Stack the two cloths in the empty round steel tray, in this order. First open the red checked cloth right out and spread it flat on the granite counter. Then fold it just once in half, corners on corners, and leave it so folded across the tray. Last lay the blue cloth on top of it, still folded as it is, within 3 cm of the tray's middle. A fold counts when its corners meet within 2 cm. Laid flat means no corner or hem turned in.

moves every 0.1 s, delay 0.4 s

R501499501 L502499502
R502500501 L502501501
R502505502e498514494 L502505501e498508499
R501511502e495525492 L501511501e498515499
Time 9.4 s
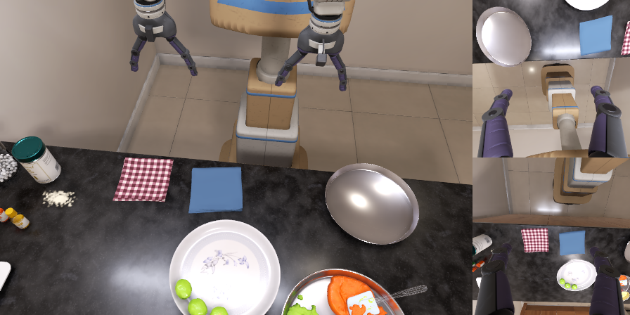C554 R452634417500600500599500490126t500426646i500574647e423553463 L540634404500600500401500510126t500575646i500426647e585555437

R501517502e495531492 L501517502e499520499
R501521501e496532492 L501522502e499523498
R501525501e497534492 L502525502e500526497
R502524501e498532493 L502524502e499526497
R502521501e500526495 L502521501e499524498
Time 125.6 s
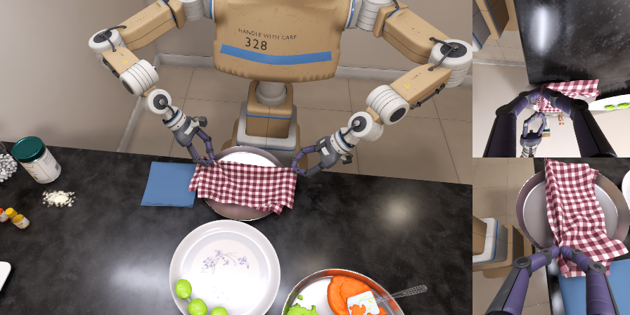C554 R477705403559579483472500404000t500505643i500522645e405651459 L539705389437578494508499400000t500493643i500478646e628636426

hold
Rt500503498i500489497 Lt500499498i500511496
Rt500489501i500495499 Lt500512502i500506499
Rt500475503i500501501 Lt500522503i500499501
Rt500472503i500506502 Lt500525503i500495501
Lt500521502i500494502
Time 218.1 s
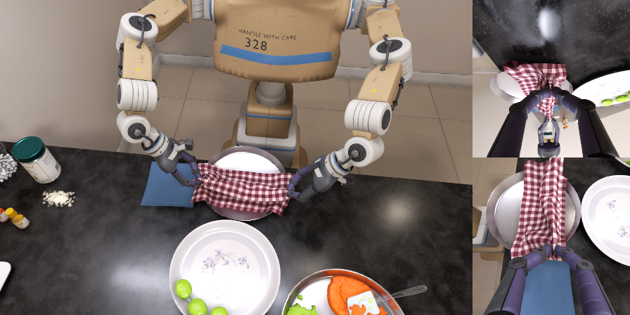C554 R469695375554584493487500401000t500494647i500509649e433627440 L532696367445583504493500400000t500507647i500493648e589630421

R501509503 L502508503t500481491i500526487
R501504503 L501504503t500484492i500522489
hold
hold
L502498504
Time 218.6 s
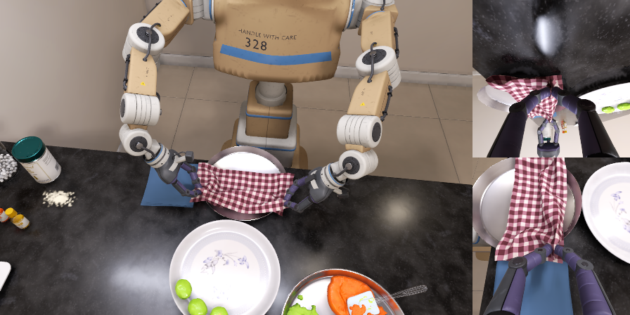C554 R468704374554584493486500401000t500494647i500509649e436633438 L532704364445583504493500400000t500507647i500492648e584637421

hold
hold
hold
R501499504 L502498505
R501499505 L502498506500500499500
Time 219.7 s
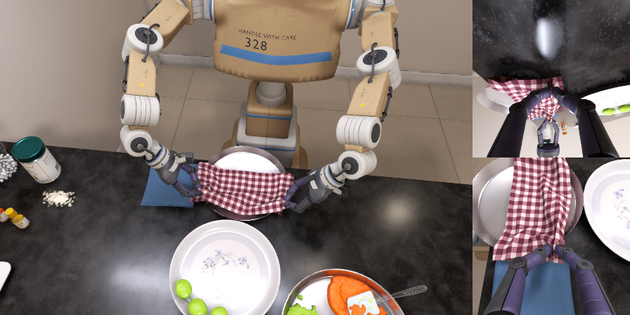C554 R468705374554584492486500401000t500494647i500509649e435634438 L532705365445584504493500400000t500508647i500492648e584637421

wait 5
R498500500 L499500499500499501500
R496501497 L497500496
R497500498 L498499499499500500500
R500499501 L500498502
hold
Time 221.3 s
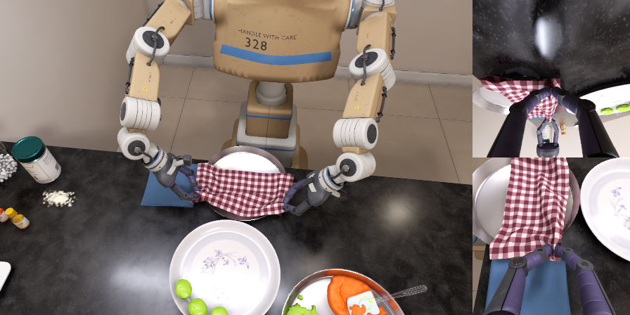C554 R467705372554584492486500401000t500494647i500509649e439635437 L531705363445584503494500400000t500508647i500492648e581639422

Rt500479500i500519499 Lt500519500i500481500
Rt500482501i500519501 Lt500512500
Rt500494500i500509501 Li500494500
Ri500502500
Rt500501500
Rt500501500
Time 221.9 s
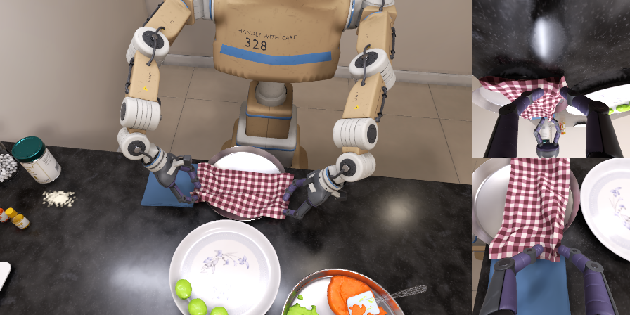C554 R467705372554584492486500401029t500476646i500522646e439635437 L531705363445583503494500400031t500525646i500477647e581639422

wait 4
R500498503 L502498504
R498495504 L504496504
R496492504 L507492503
R493485505 L511484504
R490477507 L514477505
R488471510 L516472507e509484500
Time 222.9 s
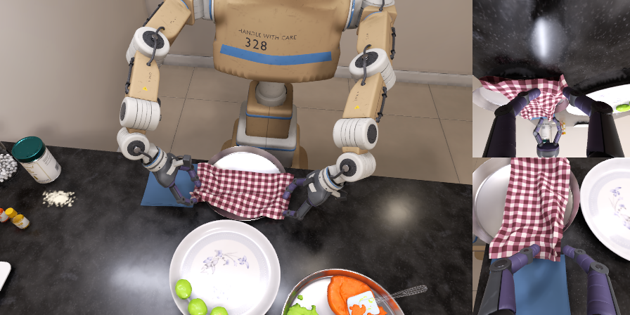C554 R467705372554584492486500401037t500473646i500526646e439635437 L531705363445583503494500400036t500527646i500474647e581639422

R487468512 L517468509
R487467513 L517467510
R489470513 L516471511501501500500
R492477512 L514478510
R495485510 L510484509
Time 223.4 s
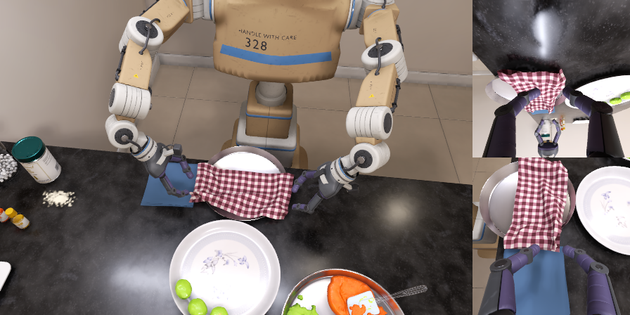C554 R461694374554584492486499401036t500473646i500526646e436629439 L537694364445583503494499400036t500527646i500474647e586633421

R498493506 L505492507
R500497504
hold
hold
hold
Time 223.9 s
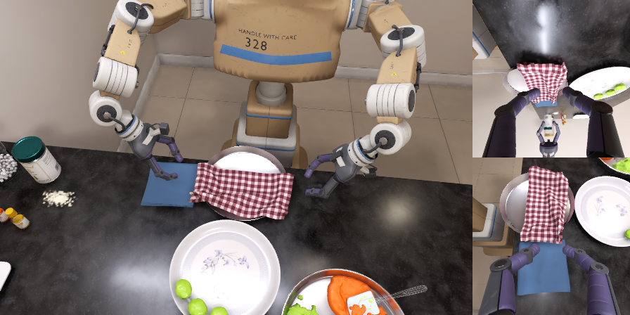C554 R456683378554584492486499401036t500473646i500526646e431620443 L543682367445583503494500400036t500527646i500474647e594623422

hold
hold
L500500503
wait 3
R501499503498493506500t500488500i500512500 L495504510499500496500t500512500i500488500
R501498504496485512500t500483500i500517500 L487509517499501490500
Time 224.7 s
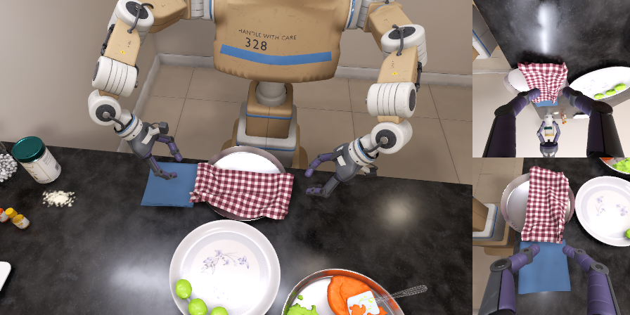C554 R456682379554584492486500401036t500473646i500526646e431620443 L543682367445583504493500400036t500527646i500474647e594623422

R502497504493479518500t500486500 L480512523499502485500
R502498505492476522500i500508500 L476514526498502483500
R501498506492473525500 L473519527498502483500e465498508
R501498506492472525500 L476522525498501485500e464503509
R501498505492472524500e522489500 L484524518499500490500e471511507
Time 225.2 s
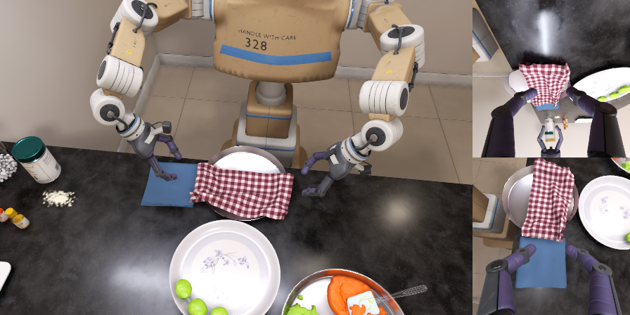C554 R455682379547588495497496400055t500463646i500535647e435618442 L540685369451587504492500400053t500536646i500466647e592622423

R501498506492470522500e515493500 L489525512499500494500e480516503
R500499506494468516500e504497501 L495523507499500497500
R499499506496465511500e497499501 L498523505
R497499506499465506500e494501501 L500518504
R497500506501463503500e495503499 L501514503500500499500
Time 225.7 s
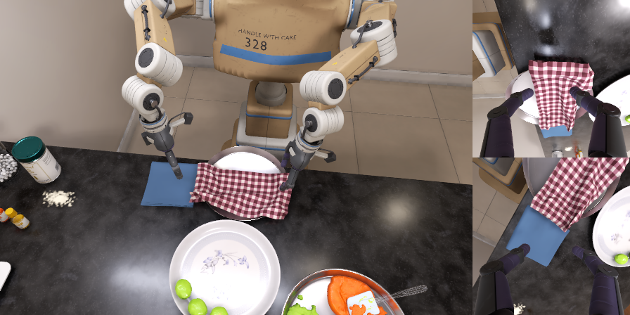C554 R454682380509599494548490413069t500457646i500543647e446607444 L528696380476597503490500400059t500539646i500463647e576622426

R497500505502463501500e496505498 L502511502
R497501505503463501500e499504498 L502508502
R497501505502463501500e501504497 L505503502
R498500505502462501500e501505497 L508500502499500499500
R497501504501462502500e500506497 L511499501499500497500
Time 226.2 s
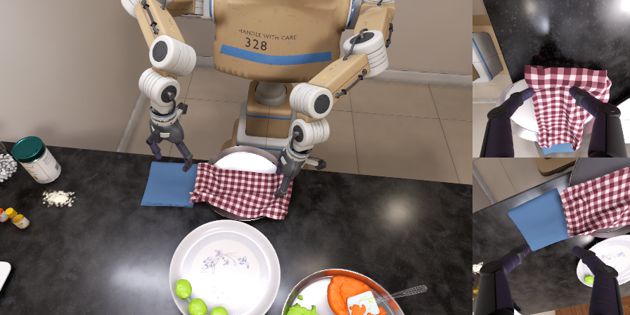C554 R453682382497599488592498460069t500457646i500543647e443605445 L526707382479598502490500401059t500539646i500463647e573629425

R497501504500462502500e500506496 L514499501500500497500
R498502504500463501500e500506497 L519499500500500498500
R499502504500463501500e500504498 L524499499500500498500
R499502503499463501500e500503498 L526499499500500498500
R498502503499463501500 L526498499
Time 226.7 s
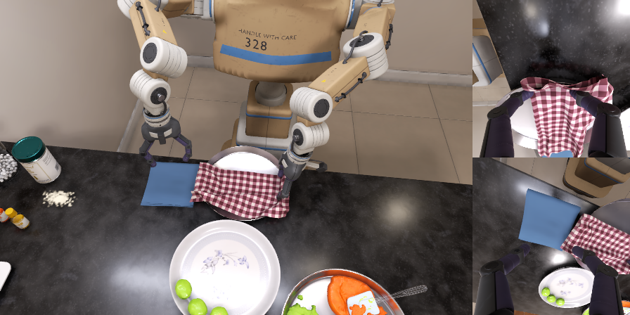C554 R451683384502600491596501529069t500457646i500543647e441606445 L529710381482598502490500401059t500539646i500463647e574630425

R499502503499462501500e502506496 L525498500500500499500
R499501503499463501500 L525499499t500500501
R499502503499463502500e506507494 L525499498i500499500
R500502503499463504500 L525499498
R501502503499464506500e511504494 L525499497
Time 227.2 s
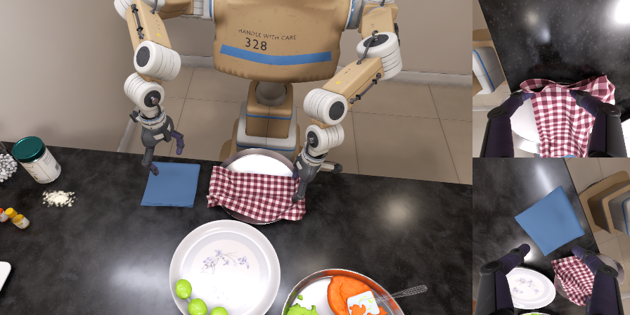C554 R449685384505600494555502583069t500457646i500543647e439607446 L540710380485599502490500401059t500539646i500463647e583628423

R501502503499463508500 L525499496
R501502502499464509500e511503495 L524499496
R501502502499464509500 L524499496t500501499
R501501503500470507500 L523499496
R500500503500476505500e503503498 L523499497
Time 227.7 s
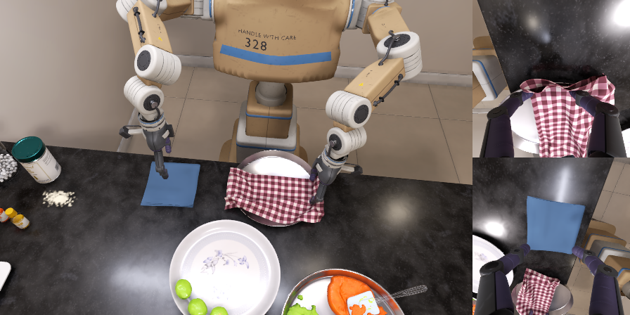C554 R448687385503600496489505599069t500457646i500543647e440608445 L553709378486599502490500401059t500538647i500462647e594627421

R500500502499487503500 L519499499
L515499500
R500499502500500500500 L511498501
L509499501
hold
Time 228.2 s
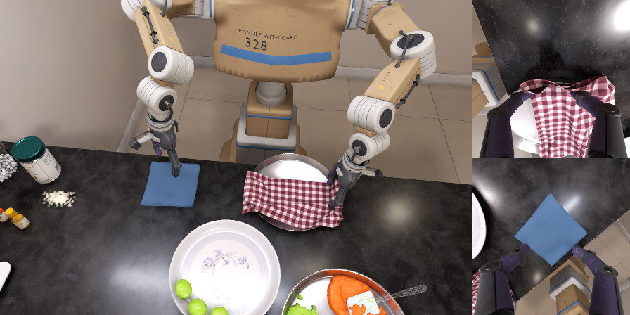C554 R448688385493600493436500576069t500457646i500543647e443608444 L565710375485599502490500401060t500539646i500462647e601626421

L502499502
hold
Lt500500501
hold
hold
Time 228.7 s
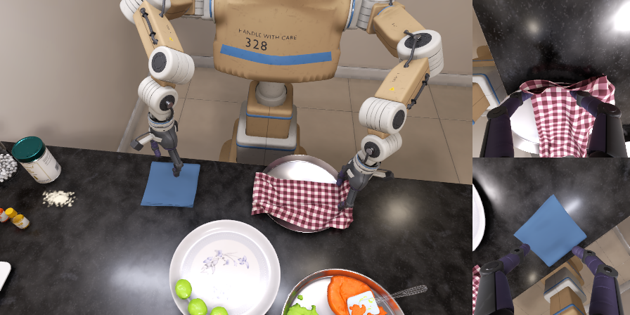C554 R448689385492599493433500574069t500457646i500543647e442608444 L570710374486599502489500401060t500539646i500462647e605626422

hold
R499499501 L500498501
hold
hold
Lt500500499
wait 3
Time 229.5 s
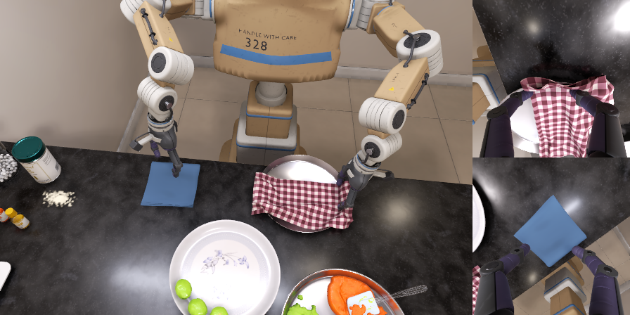C554 R448689385492599493433500574069t500457646i500543647e442608444 L570709374486599502489500401060t500538646i500462647e604626422

R500509502501500499500 L499497502
R499521502502500498500 L497493502
R498532502503500496500 L495486503
R498537503503500496500e496532488 L495479504
R499537503503500496500 L495473505
R499532502502500497500 L494470505500499500500
R500520502 L489469509500495503500e498483505
R500511502 L483471512500492506500e506484506
